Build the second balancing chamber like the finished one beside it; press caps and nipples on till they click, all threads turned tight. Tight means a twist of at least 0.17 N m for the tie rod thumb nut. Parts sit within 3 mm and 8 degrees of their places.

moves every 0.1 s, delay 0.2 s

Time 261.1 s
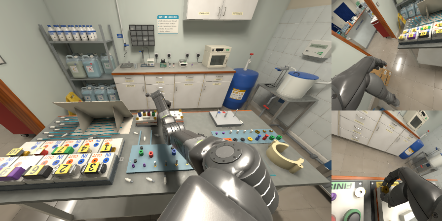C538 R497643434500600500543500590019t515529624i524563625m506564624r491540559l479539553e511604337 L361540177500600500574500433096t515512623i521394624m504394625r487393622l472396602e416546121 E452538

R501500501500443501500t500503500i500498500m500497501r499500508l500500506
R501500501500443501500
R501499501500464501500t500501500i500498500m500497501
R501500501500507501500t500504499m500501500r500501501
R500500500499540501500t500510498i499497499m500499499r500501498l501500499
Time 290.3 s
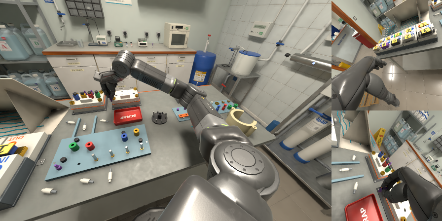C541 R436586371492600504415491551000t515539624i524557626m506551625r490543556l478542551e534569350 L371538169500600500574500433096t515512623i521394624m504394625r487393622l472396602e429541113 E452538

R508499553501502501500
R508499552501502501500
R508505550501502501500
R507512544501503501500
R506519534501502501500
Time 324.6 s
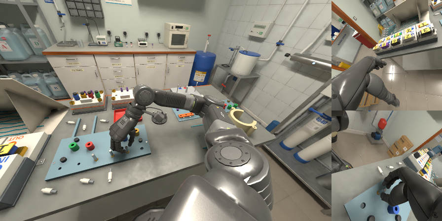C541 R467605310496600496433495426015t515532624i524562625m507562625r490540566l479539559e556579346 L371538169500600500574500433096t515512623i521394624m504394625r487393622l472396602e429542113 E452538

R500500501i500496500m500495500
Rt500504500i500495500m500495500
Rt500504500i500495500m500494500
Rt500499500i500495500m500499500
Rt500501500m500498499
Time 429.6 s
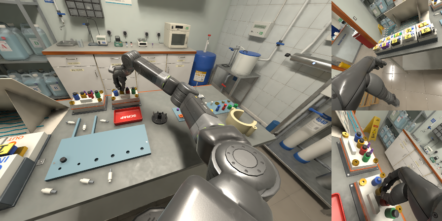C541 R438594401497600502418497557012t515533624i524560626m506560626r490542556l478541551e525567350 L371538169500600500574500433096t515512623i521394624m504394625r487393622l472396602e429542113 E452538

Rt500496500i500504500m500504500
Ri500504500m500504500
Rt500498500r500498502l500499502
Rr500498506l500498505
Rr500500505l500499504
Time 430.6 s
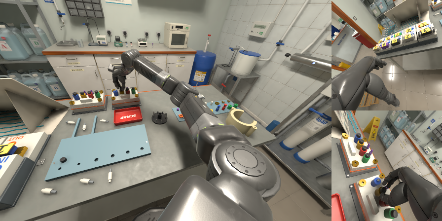C541 R438592401497600502418496557019t515530624i524564626m506564626r490540564l479539558e525567350 L371538169500600500574500433096t515512623i521394624m504394625r487393622l472396602e429542113 E452538

Rt500504500i500494500m500494500
Ri500494500m500494500
Rt499504500i500493499m500494499
Rt499504500m500495499
R501501500t500504500m500497500
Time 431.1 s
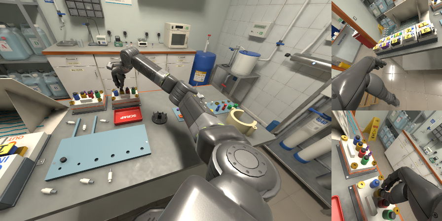C541 R437590401497600502418497557003t516536624i524554626m506554626r490540566l479539560e523565350 L371538169500600500574500433096t515512623i521394624m504394625r487393622l472396602e429542113 E452538

R501505500t500504500i500499500
R501509501t500501500
R502511501t501506498i499497499m500497498r500500499l500501499
R502517501t501511496i498495498m499495497r500500497l501500497
R501521502t502515495i498493498m499493497
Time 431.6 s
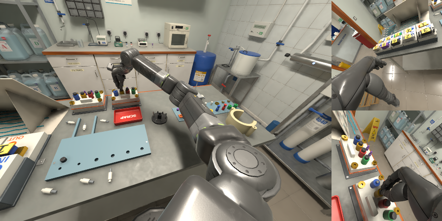C541 R437591401496600503418496557000t515540625i524550625m506551625r490540566l479539560e523566350 L371538169500600500574500433096t515512623i521394624m504394625r487393622l472396602e429542114 E452538

R501524503i498494498r500500497l501500497
Rr500500497l501500497
R500525504r500500497
Rr500500497l500500498
Rr500500497l500500498
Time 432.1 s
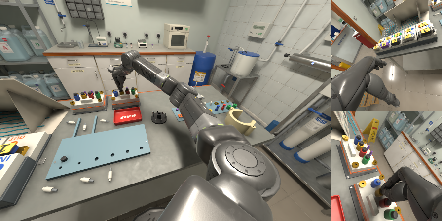C541 R436592402495600503418494557000t514542624i523548625m505548624r490540561l480539555e523567351 L370538169500600500574500433096t515512623i521394624m504394625r487393622l472396602e428542115 E452538

Ri499496498l500500498
R501519504r500501498l500501498
R500508503m500496498
R500501503t502512496i499497498
R500496502t502511496m500497498r499501499l500501499
R501496501t502511496i499498499m500497498r499502499
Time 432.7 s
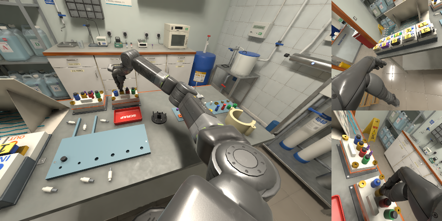C541 R437592402497600502418496557000t514542624i523547625m506548624r491541558l479540552e522567351 L370538170500600500574500433096t515512623i521394624m504394625r487393622l472396602e428542115 E452538

R501496500l500501500
Rt502512496m500496498r500501500
Rt502513496i499497499
hold
Rt502511496i499497499
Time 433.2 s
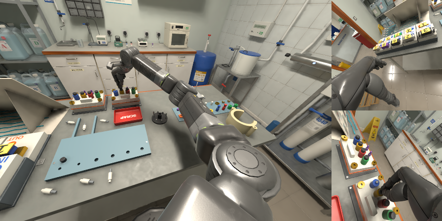C541 R437590401497600502418497557000t514541624i523547624m506549624r490542557l478541552e523566349 L371538169500600500574500433096t515512623i521394624m504394625r487393622l472396602e429542113 E452538

R503498501t501506498i500499499m500498499r500501499l500501499
R511492503t501502499i500501500m500499500r500500501l500500501
R521487507t501501499i501501500m499500500r500499503l501499503
R533490511r500498505l501498504
R539497512t501504499
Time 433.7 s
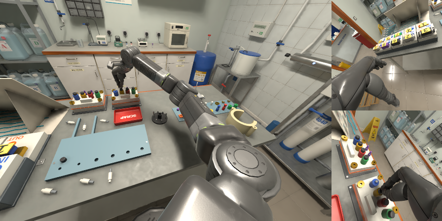C541 R439589402497600502418496557000t514541624i523548625m506550625r490543557l478542551e524565350 L371538169500600500574500433096t515512623i521394624m504394625r487393622l472396602e429542113 E452538

R533506510t501504499i500501500
R520510506r499500500
R508508503m501499499r500500499
R502503501
hold
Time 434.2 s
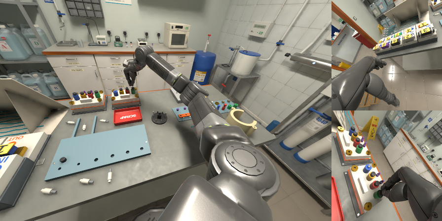C541 R454588406497600502418496557000t514541624i523548625m505550625r490541562l479540555e536566351 L371538169500600500574500433096t515512623i521394624m504394625r487393622l472396602e428542113 E452538

hold
Ri501502500
hold
R500500500
R500505501t501503498e502499500
R500510501
R501514502
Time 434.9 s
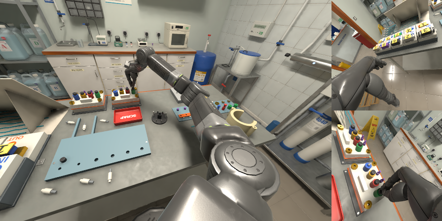C541 R454589406497600502418496557000t514541624i524548625m506550625r490541561l479540555e536567351 L371538169500600500574500433096t515512623i521394624m504394625r487393622l472396602e429542113 E452538

R501516501
R501521501t501509497i500500499m499497499
R501526502t502514495i499497498m499495498r500501498l500501498
R500527503t502514496i499497498
Rr500501497l500501498
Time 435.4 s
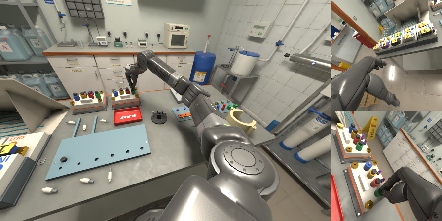C541 R454592408496600503418495557000t514541623i524547625m506549624r490541561l479540555e537568352 L370538169500600500574500433096t515512623i521394624m504394625r487393622l472396602e428542114 E452538

Rl500501498
Rt503513496i498497498r500501498l500501498
Rr499501498l500501498
R500520503
R500508503
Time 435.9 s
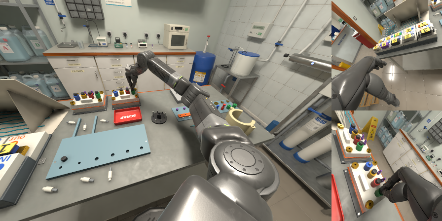C541 R453592408495600503418494557000t514542623i523546624m506549624r490542557l478541552e536568353 L370539170500600500574500433096t515512623i521394624m504394625r487393622l472396602e427542116 E452538

R499500503
R500496502
R501495501t503514495
hold
hold
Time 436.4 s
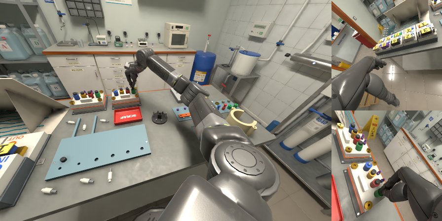C541 R454591407497600502418497557000t513542624i522547624m506549624r489543556l478542551e536567350 L370538169500600500574499433096t515512623i521394624m504394625r487393622l472396602e428541113 E452538

hold
R500500500
R500499499i500499499
R497491493t503506498i501505501m500501499r500500502l500499501
R494483484t501492500i503513502m501512501r501498506l501499503
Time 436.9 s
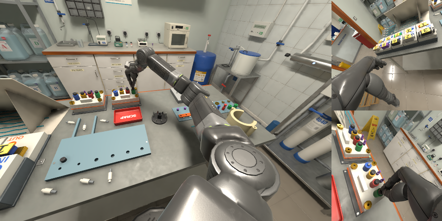C541 R454590407497600502418496557000t513542624i522547624m506549624r489543556l478542551e536567351 L371538169500600500574500433096t515512623i521394624m504394625r487393622l472396602e429542113 E452538

R488485469t501483501i502518501m500518501r500498505l501498507
R483494457t500482501i501514499m500517501r500498507l501499504
R480500452i500513499e501502500
R480501451t500496500i499506500r500499503l500500502e498501500
R480499451m501501500r500500502e494501500
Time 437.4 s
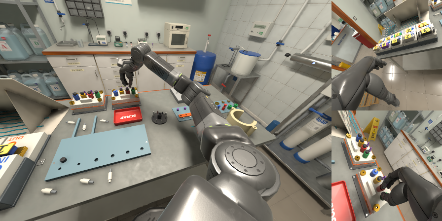C541 R449585395497600502418496557020t515529624i525562626m506566625r490541562l479540557e537566351 L371538169500600500574500433096t515512623i521394624m504394625r487393622l472396602e429542113 E452538

R480500451
R480500451l500500501
R481500451
R481500450
R480500451l501499501
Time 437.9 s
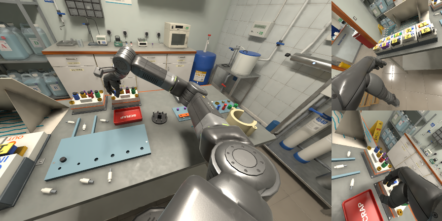C541 R439585369497600503418496557029t515525624i524568626m507569625r490540566l478540558e533567350 L371538169500600500574500433096t515512623i521394624m504394625r487393622l472396602e429541113 E452538

R480500452
R480500452e471498495
R481499451e469496493
R481499452
R481500452
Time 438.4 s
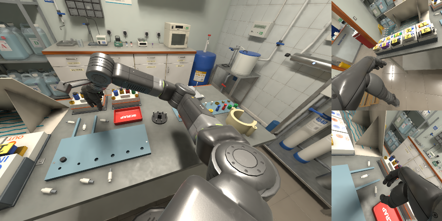C541 R428585343497600502418496557029t515525624i524568626m507569625r490540566l479539560e520568349 L371538169500600500574500433096t515512623i521394624m504394625r487393622l472396602e429541113 E452538

R481501452
R481502451
R481506453
R483516456e468504481
R485527462e475510483
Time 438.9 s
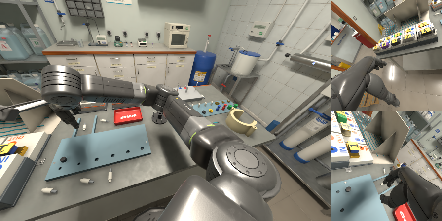C541 R417586318497600502418496557029t515525624i524568626m507569625r490540566l479539560e502567342 L371538169500600500574500433096t515512623i521394624m504394625r487393622l472396602e429542114 E452538

R489537471e484518486
R493541481
R497537491
R500527497
R501514499
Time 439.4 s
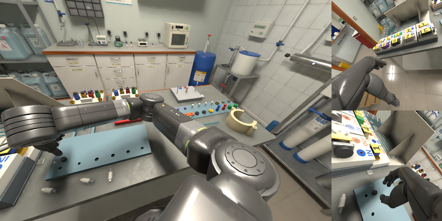C541 R410600300497600502418497557029t515525624i524568626m507569625r490540566l479539560e491574335 L371538169500600500574500433096t515512623i521394624m504394625r487393622l472396602e429541114 E452538

R501504500
hold
hold
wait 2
R501499502
hold
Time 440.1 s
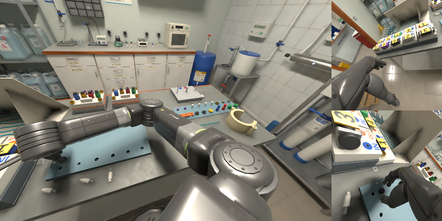C541 R410608299497600502418497557029t515525624i524568626m507569625r490540566l479539560e491578334 L371538169500600500574500433096t515512623i521394624m504394625r487393622l472396602e429541114 E452538

hold
hold
R501508501t500505500i500494500m500495500
R501516501
R501513501i500494500m500495500
R500504501t500504500i500494500m500495500
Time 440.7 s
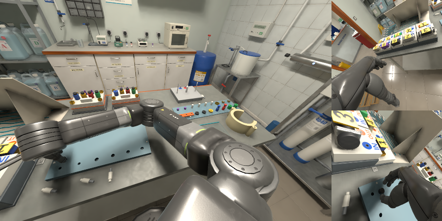C541 R410609299497600502418496557027t515526624i524567626m507568625r490540566l479539560e492579334 L371538169500600500574500433096t515512623i521394624m504394625r487393622l472396602e429541114 E452538

Rt500504500i500494500m500495500
R501500500i500494500m500495500
Rt501500500i500498499m500495500
Rt500499500m500495500
Rt501504499i499496499m499499499r500500499
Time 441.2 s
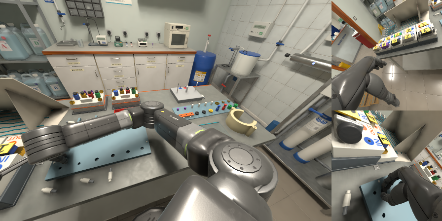C541 R410612299497600502418497557013t515531625i524559626m507560625r490540566l479539560e492581334 L371538169500600500574500433096t515512623i521394624m504394625r487393622l472396602e429541114 E452538

R501493501t501510498i499494499m499498498r500500497l500500498
R501480502t501511497i499494499l501500497
R501465506i499494498m500497498r500500497e496479504
R502455511r500500497l501501497e498473506
R505454521i498493498r500500497e504474509
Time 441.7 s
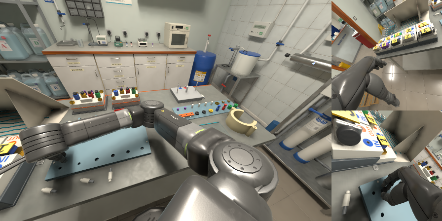C541 R410609299497600502418497557011t515532624i524557626m506558625r490540564l479539558e492579334 L371538169500600500574500433096t515512623i521394624m504394625r487393622l472396602e429541114 E452538

R507459530500499500500r500500497l500500498e511478512
R509468540500498500500m500497499r500500497l500500498
R509478547500498500500
R510487551500498500500r500501497l500501498
R510494551500498500500
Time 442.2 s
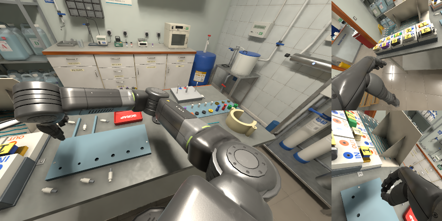C541 R412588311497600502417496556011t514532624i524557626m506558625r490540560l479540554e496568340 L371538169500600500574500433096t515512623i521394624m504394625r487393622l472396602e429542114 E452538

R511498552500498500500
R511500552500498500500r500501499l500501499
R511500552500498500500
R511499553500498501500e522497508
R511499553500498501500r499501499l500501499e519496506
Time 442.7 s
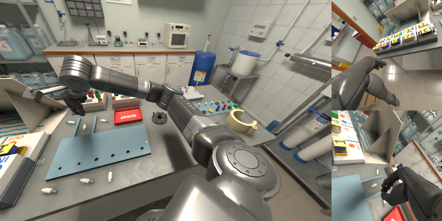C541 R417585338497600502415497553011t514532624i524557626m506559625r490541557l478541552e510567346 L371538169500600500574500433096t515512623i521394624m504394625r487393622l472396602e429542113 E452538

R511499553e515495505
R510499551500498500500e510497503
R510500551
R511499552501498500500
R511500552501498500500
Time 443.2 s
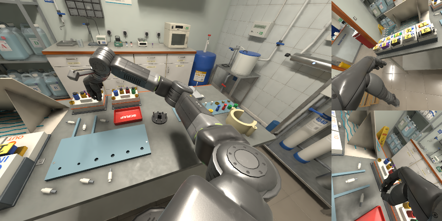C541 R423585365497600501413497550011t514532624i524557626m506559625r490542556l478542551e519565349 L371538169500600500574500433096t515512623i521394624m504394625r487393622l472396602e429541113 E452538

R511500552500498501500
R510502549500498501500
R509507539
R505515523
R503516511
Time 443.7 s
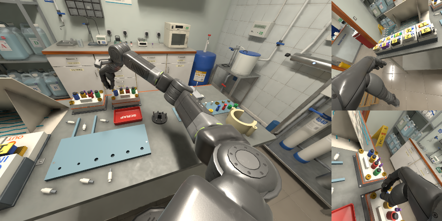C541 R428585392497600501412497547011t514532624i524557626m506559625r490542556l478542551e517563348 L371538169500600500574500433096t515512623i521394624m504394625r487393622l472396602e429541113 E452538

hold
hold
hold
hold
hold
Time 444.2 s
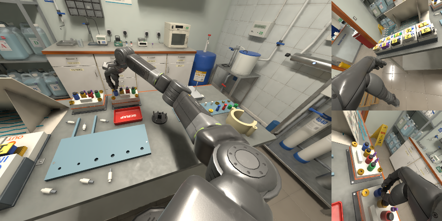C541 R429590398497600501411496546011t514532624i524557626m506559625r490542556l478542551e516564348 L371538169500600500574500433096t515512623i521394624m504394625r487393622l472396602e429541113 E452538

hold
R501500500
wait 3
R501501500t501514496i498490496m500495498r500501500l501499501
R500504500t502520493i498488495m500492497
R500506500i498488495
R501506500t503520493
